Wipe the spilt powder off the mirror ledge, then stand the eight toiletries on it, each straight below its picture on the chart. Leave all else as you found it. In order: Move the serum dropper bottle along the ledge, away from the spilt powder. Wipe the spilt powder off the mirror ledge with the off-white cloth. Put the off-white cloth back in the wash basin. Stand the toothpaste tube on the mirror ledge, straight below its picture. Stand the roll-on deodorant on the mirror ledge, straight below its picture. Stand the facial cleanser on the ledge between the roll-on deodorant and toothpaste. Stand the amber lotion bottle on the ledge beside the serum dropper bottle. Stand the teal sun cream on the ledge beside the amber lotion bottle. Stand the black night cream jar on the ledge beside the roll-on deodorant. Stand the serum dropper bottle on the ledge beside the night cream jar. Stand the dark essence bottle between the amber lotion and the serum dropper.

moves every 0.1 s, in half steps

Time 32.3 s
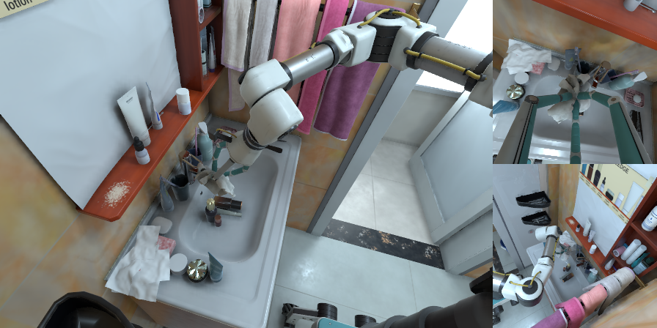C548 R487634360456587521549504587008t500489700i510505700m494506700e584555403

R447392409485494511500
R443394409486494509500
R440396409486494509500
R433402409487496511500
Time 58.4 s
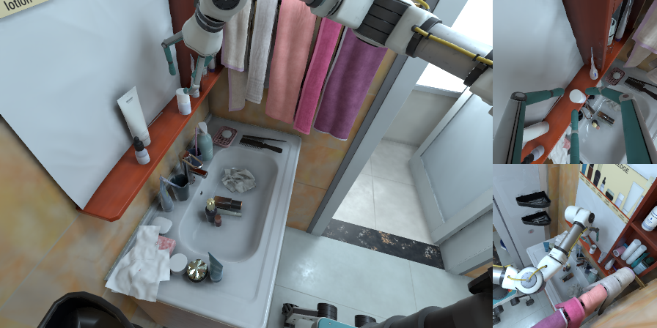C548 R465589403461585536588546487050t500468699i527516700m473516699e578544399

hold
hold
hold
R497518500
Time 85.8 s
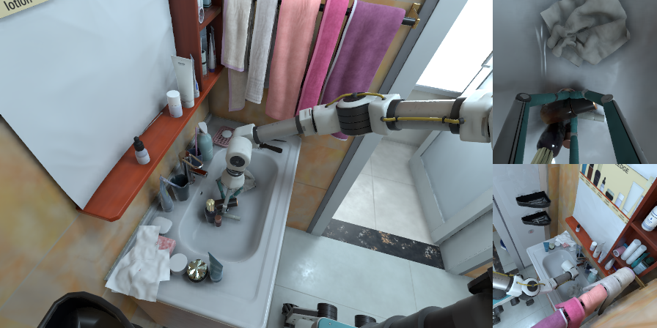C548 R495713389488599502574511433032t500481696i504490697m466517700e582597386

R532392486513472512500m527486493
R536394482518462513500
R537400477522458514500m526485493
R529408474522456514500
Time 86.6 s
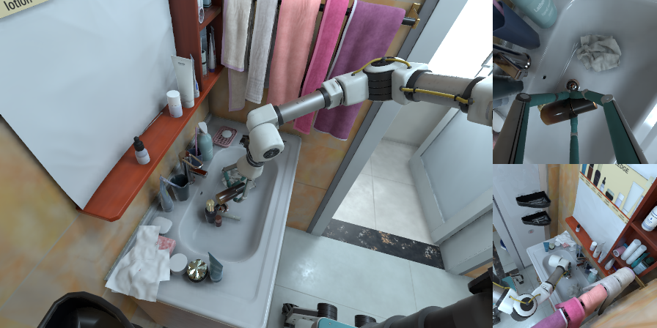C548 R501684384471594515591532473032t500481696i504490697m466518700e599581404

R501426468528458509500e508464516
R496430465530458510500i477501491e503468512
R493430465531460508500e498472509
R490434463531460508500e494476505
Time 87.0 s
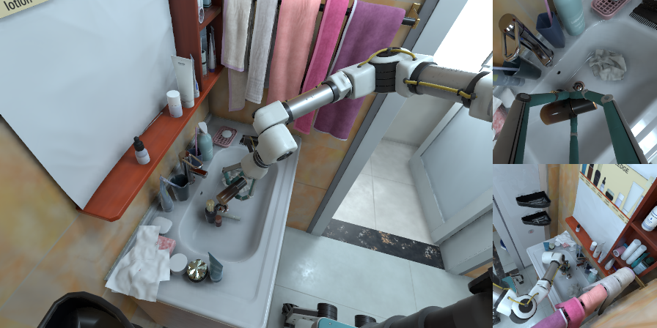C548 R500674380462590522592539500032t500481696i503490696m466517700e600576406

R487432463532460506500i477501492
R483434463535460506500
R481434461535460506500
R478434462536462504500
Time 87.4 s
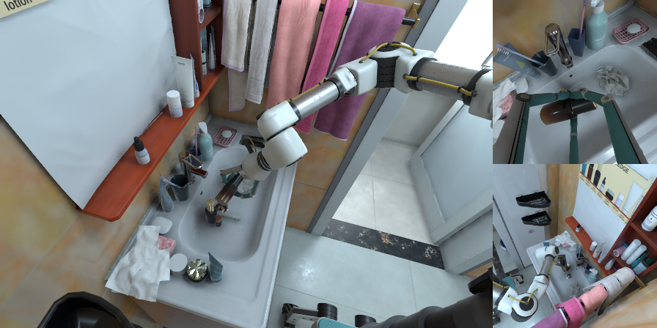C548 R497663375453584529588540527032t500481696i503490697m465517700e597573406

R477436461536464504500
R475436459539464504500i477502492m526484493
R474438458540466502500
R471438459540466502500
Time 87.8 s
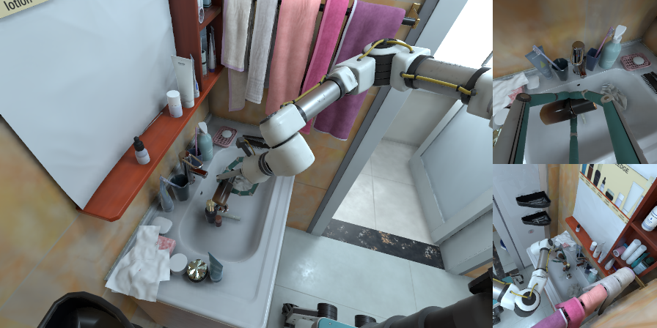C548 R492653370445576536579533551032t500481696i503490697m465517700e592571404

R470438460542468501500
R468436459542468501500
R468438459543468499500e453474480
R466438458543470499500e449474475
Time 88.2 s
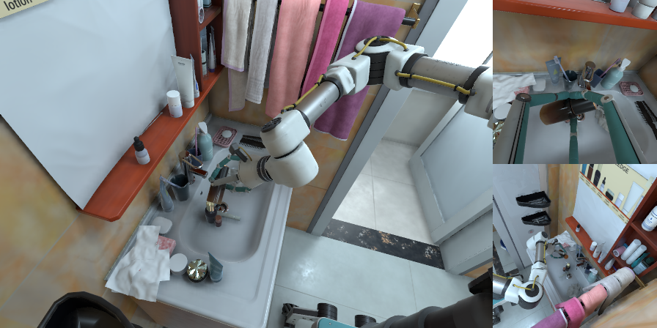C548 R486644365439567541569520570032t500481696i503490697m465517700e584568401

R466438458544470500500e450474473
R466438458546472499500e449470472
R466438458546474499500e450472471
R466438458547476497500
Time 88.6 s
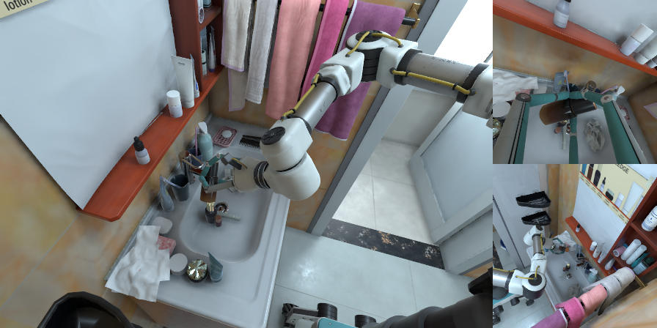C548 R481635360433558546558503581032t500481696i503490696m465517700e576564396

R466440458547476497500i477503492
R464440458548478496500
R464438458548478496500e443448456
R462438457548480496500e435422447
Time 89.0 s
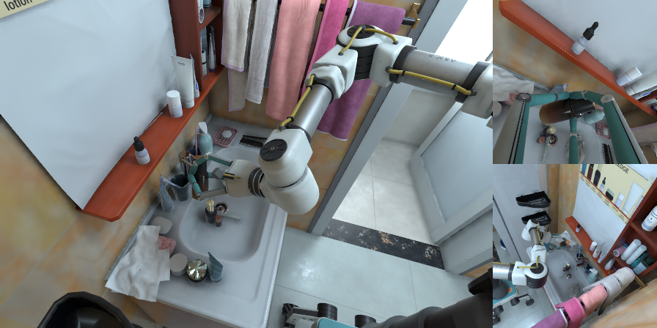C548 R475625354428548550547481586032t500481696i503490696m464516700e567559390

R462436457548482496500e429404435
R461438459549482494500e429392421
R461438459550484492500e433390411
R457436461552486493500e440400406
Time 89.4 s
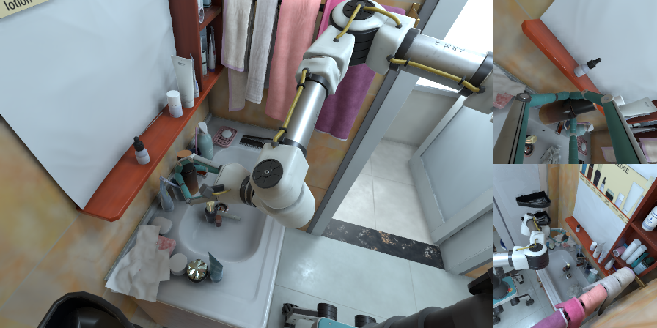C548 R467615347423535554536454581032t500481696i503490696m464516700e555543378

R454434461552488493500e451418412
R449434458552488493500
R443434456550490492500
R436436455548492493500
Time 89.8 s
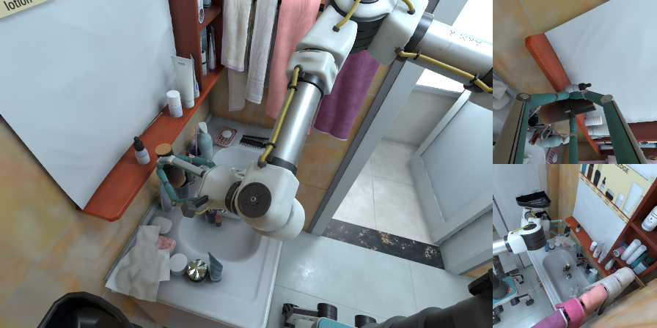C548 R460605342421524556529435570032t500481696i503490696m464516700e547532364

R432440458544494495500m528486492
R436452463535496496500
R445464470525496496500
R464476481515498496500
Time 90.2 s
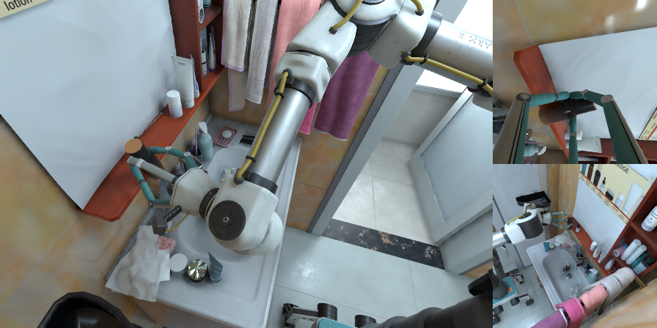C548 R450596337420514558525420554032t500481696i503490696m464516700e543529354

hold
hold
R501496496502498501500m529487492
hold
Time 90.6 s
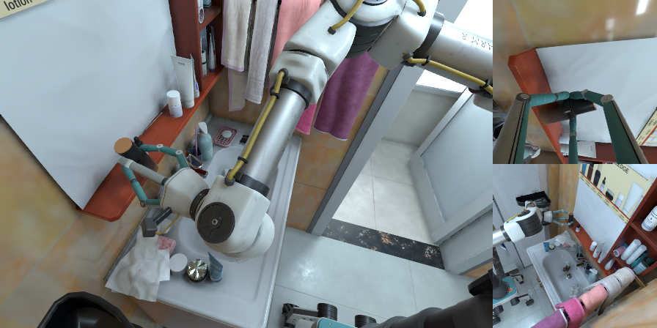C548 R446594335419512558523417550032t500481696i503490696m464516700e543528352

hold
hold
Rm528486492
hold
R504498498
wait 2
R502498497
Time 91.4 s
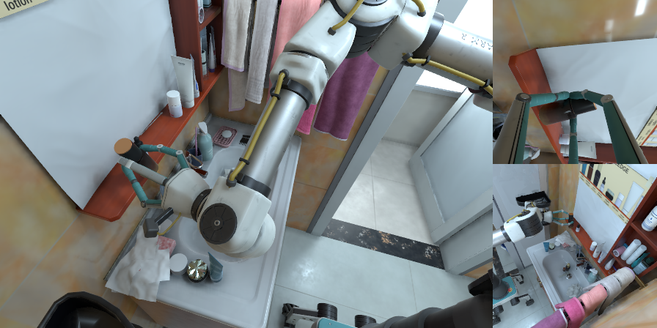C548 R446594335419512557524417550032t500481696i503490696m465516700e543528352

hold
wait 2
R494496498495500504500
R486494502487500508500
R479494505479500512500
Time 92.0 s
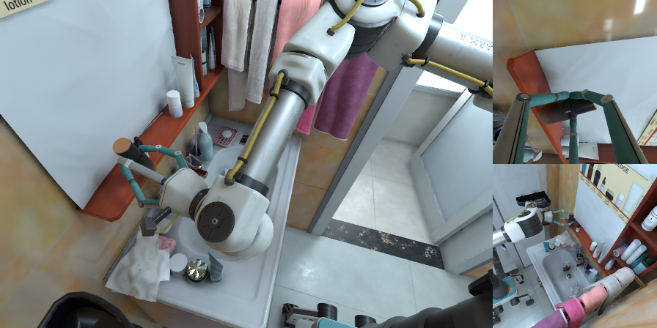C548 R445595335419512557525419553032t500481696i503490696m465516700e543529352

R476494505475500514500
R478494503474500515500
R480494503475500517500e501508508
R484496501475500517500e502496501
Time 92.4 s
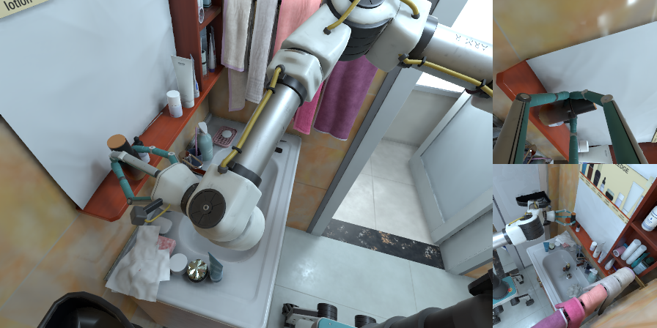C548 R441594337418513556532430564032t500482696i503490696m465516700e543531355

R487498501475500517500e500496497
R487500501478500513500
R489506502483500510500
R492512501
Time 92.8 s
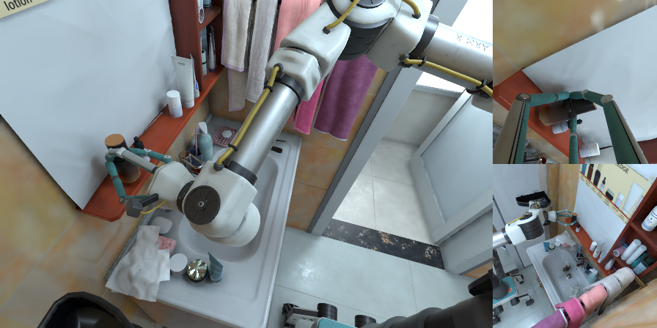C548 R439595337417513554536439571032t500482696i503490696m465516700e543531355

R497520498
R501522496
R501520496i477504492
R502512497
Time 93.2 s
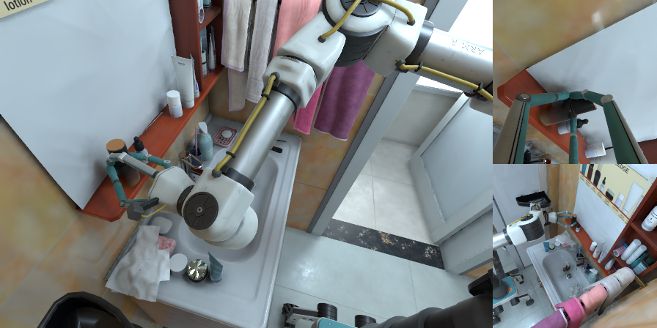C548 R438599337417514554537441572032t500482696i503490697m465517700e543533354

Rt500504499i483502495m521489495
Rt500501500i494501499m507496499
Rt500499500i500500499m499499500
R501498498t500499500i500501499m498500500
